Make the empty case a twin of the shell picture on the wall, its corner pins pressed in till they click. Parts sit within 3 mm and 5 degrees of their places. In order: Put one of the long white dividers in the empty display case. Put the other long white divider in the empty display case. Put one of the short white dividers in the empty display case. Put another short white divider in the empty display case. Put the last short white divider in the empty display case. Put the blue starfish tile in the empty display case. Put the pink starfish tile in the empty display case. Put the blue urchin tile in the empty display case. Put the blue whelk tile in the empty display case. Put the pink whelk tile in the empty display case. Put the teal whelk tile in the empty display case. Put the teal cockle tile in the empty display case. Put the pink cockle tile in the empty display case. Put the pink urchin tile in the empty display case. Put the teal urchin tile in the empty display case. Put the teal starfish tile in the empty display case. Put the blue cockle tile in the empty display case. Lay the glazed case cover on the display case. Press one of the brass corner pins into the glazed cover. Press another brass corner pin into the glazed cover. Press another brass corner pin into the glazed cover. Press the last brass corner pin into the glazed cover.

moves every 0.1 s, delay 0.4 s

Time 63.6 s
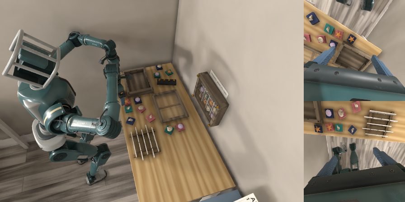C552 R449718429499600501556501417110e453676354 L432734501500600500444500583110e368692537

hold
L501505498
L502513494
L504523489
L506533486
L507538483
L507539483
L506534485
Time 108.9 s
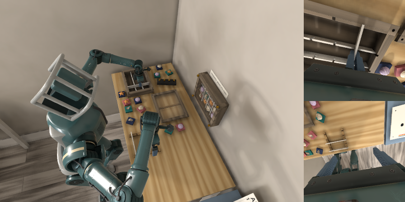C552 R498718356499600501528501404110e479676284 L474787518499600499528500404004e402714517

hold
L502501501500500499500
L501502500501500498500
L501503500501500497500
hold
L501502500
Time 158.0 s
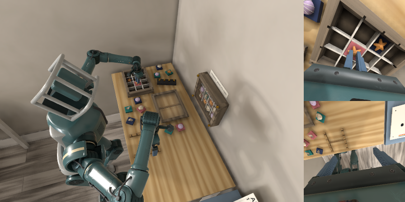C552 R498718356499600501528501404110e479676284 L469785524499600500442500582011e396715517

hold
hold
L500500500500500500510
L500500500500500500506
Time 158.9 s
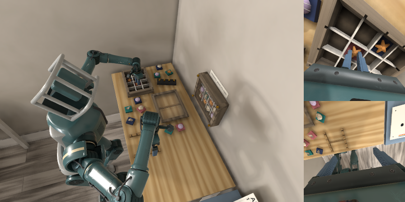C552 R498718356499600501528501404110e479676284 L469787525499600500442500582017e396715517

L500475496500502500530
L501471478500508500500
L502478458500515500500
L503487446500520500500
L502494441500521500500
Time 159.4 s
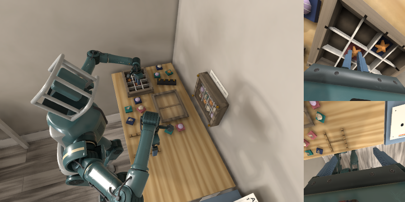C552 R498718356499600501528501404110e479676284 L469783525499600500443500582017e395714517

L501498440500522501500
L501499442499521501500e520500498
L502502455499516500500
L501505470499511500500
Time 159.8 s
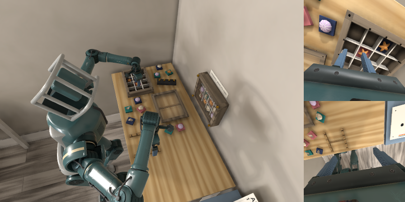C552 R498718356499600501528501404110e479676284 L470775504500600501466499594047e397714517

L500506485
L500503494
L500500499500500500500
hold
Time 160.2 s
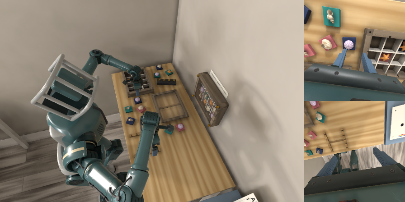C552 R498718356499600501528501404110e479676284 L471776485499600501489499599047e403714517

hold
hold
hold
L500510501
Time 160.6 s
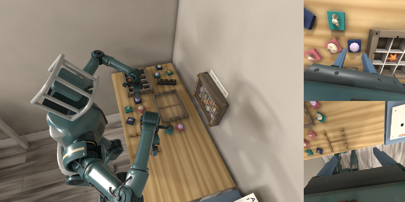C552 R498718356499600501528501404110e479676284 L471777484499600501491499600047e404715516

L501519501
L500525500
L500525499
L500520500
L500514500
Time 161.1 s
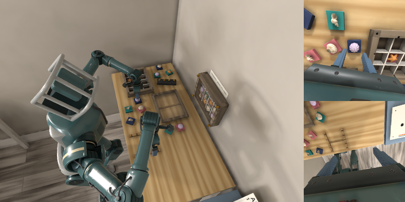C552 R498718356499600501528501404110e479676284 L471780484499600501491499600047e404716516

hold
L500502500
L500500500
L500500500500500500479
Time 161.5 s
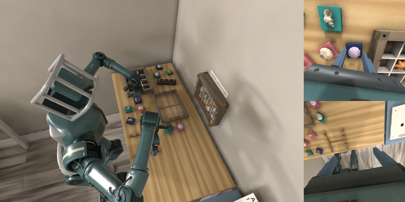C552 R498718356499600501528501404110e479676284 L471789484499600501490499600047e405719516

hold
hold
hold
hold
hold
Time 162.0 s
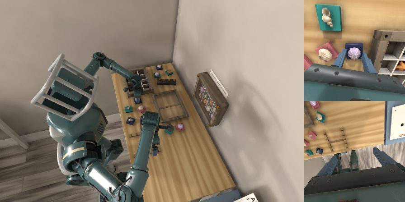C552 R498718356499600501528501404110e479676284 L471789484499600501491499600037e405719516

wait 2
L500487500
L500473501
L499459508500496500500
L498455517500490501500
L496467534500478502500
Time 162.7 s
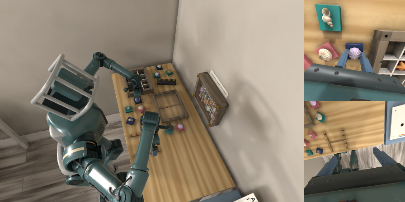C552 R498718356499600501528501404110e479676284 L471789484499600501491499600035e405718516

L494485550500469502500
L492497559500464502500
L492500560500463503500
L492500560501462503500
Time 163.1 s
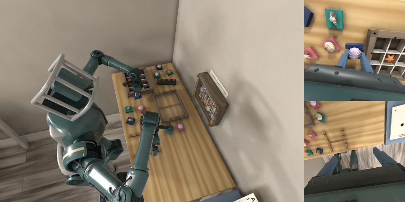C552 R498718356499600501528501404110e479676284 L470773488499600500481500598035e401713517

L492501561502463503500
L492501560502463503500
L492501560502463503500e505497500
L493500559503464503500
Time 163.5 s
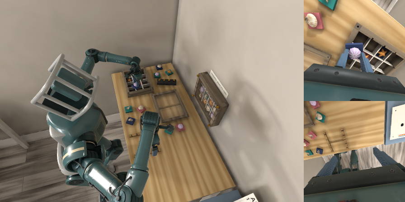C552 R498718356499600501528501404110e479676284 L467771512495600498435499576035e394712517

L493501556504466503500
L495507543503474502500
L497512527502484501500
L499510512501493501500
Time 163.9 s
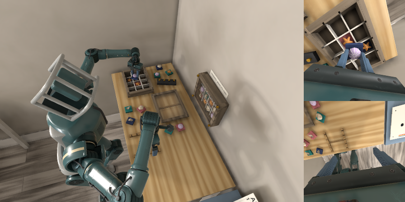C552 R498718356499600501528501404110e479676284 L462771540492600496403493525035e396712517

L500504503501498500500
L501500500
hold
L500500500500500500500
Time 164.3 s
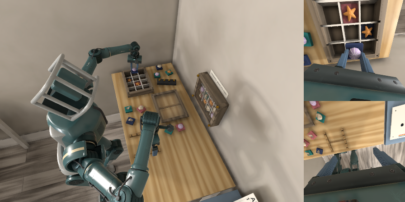C552 R498718356499600501528501404110e479676284 L460774553490599496400490498035e401713517

hold
hold
hold
L500503500
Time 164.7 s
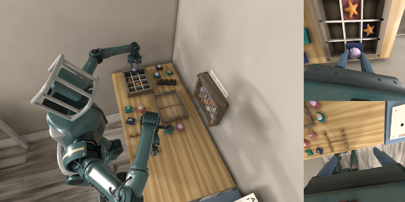C552 R498718356499600501528501404110e479676284 L461774553491600496400491498035e401713517

L500507500
L501509499
L501509500
L500509501
L499509502
L499507501
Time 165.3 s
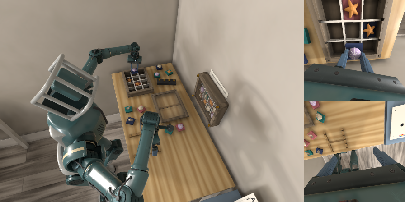C552 R498718356499600501528501404110e479676284 L461776553491599496400491498035e402714517

L500505500
L501504500
L502504500
L501504500501500498500
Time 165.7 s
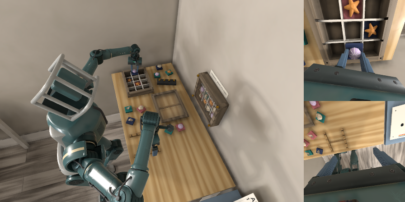C552 R498718356499600501528501404110e479676284 L461780553491600496400491498035e402715517

L500504500501500496500
L499505500502500494500
L499507499502500493500
L499507499501500495500
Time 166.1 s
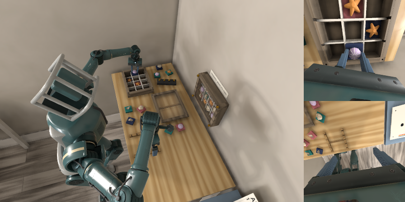C552 R498718356499600501528501404110e479676284 L461782553491600497400491498035e402715517

L500506499
L500505500
L500503500
hold
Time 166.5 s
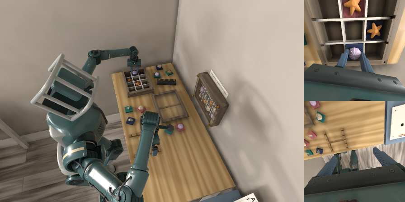C552 R498718356499600501528501404110e479676284 L461784553500600499400500497035e397715517

hold
L500500500500500500510
L500500500500500500506
hold
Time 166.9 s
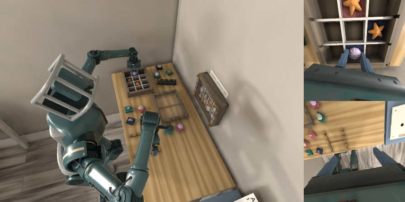C552 R498718356499600501528501404110e479676284 L461786553500600499400500498035e397716517

hold
hold
hold
L500488499
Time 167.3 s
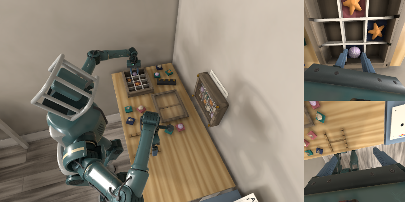C552 R498718356499600501528501404110e479676284 L461786553500600499400500498041e397716517

L500476495500498500487
L500474478500493500500
L499481458500487500500
L499490445500482500500
L499496440500480500500
L499500439499480500500
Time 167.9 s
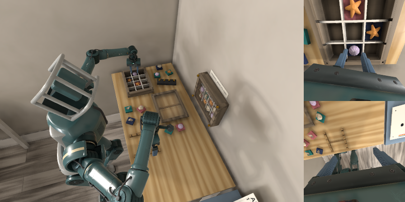C552 R498718356499600501528501404110e479676284 L461779549500600499400500493032e394714517

L499501439499481500500
L499500439499481500500
L499500438499480500500
L498500439499480500500
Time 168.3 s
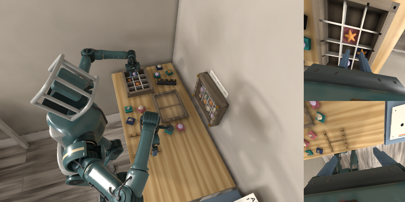C552 R498718356499600501528501404110e479676284 L461776526500600500405500467028e386712517

L499500439499480500500e515501501
L499499439499480500500
L499499440499480500500
L498500440499480501500
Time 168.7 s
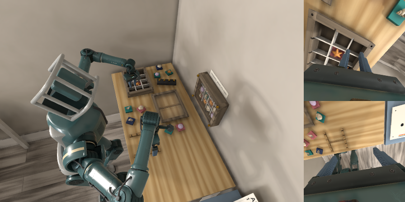C552 R498718356499600501528501404110e479676284 L460776501500600501418501443028e388713517

L499500440499480501500
L499499440499481500500
L499499440500481500500
L498500441500480500500e552511483
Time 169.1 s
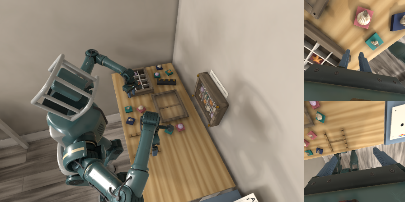C552 R498718356499600501528501404110e479676284 L460775473500600501440500420028e398715517

L498501444500481500500
L499503456500485500500
L499506470499490500500
L500505486499494500500
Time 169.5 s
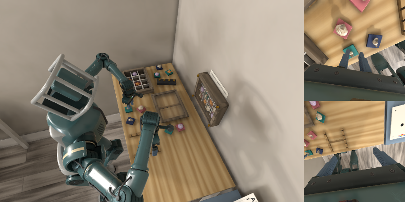C552 R498718356499600501528501404110e479676284 L460775448501600501464501407028e418720512

L500502495
hold
hold
hold
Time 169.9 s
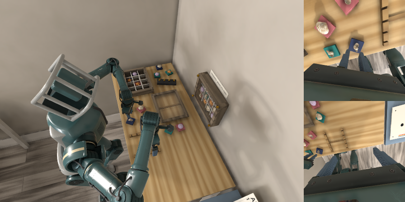C552 R498718356499600501528501404110e479676284 L460777438501600501476501403028e430724506

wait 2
L500510500
L500519500
L500525500
L500525500500501500500
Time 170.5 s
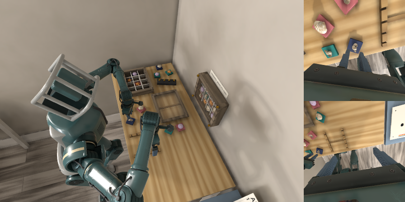C552 R498718356499600501528501404110e479676284 L460777437501600500477501403028e430724506

L500521500
L500514500
hold
L500502500
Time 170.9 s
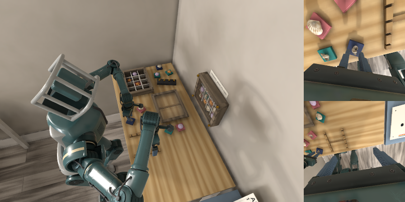C552 R498718356499600501528501404110e479676284 L460786437500600501476501403028e429728505

hold
L500500500500500500481
hold
hold
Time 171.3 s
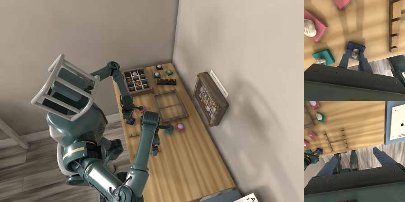C552 R498718356499600501528501404110e479676284 L460790437500600501476501403028e429730505

hold
hold
hold
hold
hold
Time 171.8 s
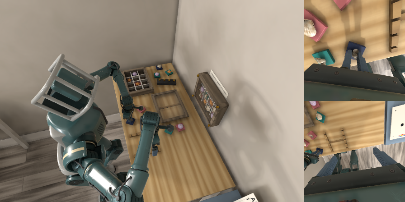C552 R498718356499600501528501404110e479676284 L460790437500600501476501403016e429730505

L500488500
L501474501
L502460507500498500500
L504455515501497500500
L509466532501494500500e481474515
L513484548501491501500
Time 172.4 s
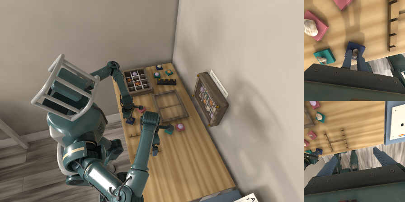C552 R498718356499600501528501404110e479676284 L460785438501600501476501403016e429728505

L515496557501489501500
L515500558502488500500
L515501558503488500500
L515500558503489500500
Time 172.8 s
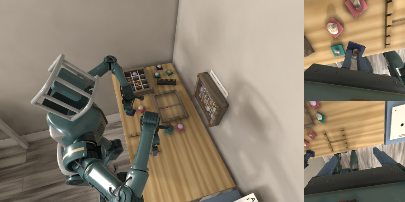C552 R498718356499600501528501404110e479676284 L464771450500600501484501401016e421719511

L515500559502489500500
L515501559502489500500
L515501558503488500500
L516500558503488499500
